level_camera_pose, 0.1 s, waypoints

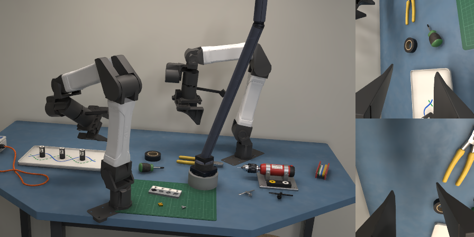R 99 524 1605, -5 99 14, 20 15 -97, 68. L -184 510 1369, 60 61 52, -28 76 -58, 68. Camera 669, 2 31 95, 100 -5 0
R525631651495599514520515403068 L454628592560561552472576442068

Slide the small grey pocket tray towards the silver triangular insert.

R527630644489598515547519414068 L468629590561574528430567474069
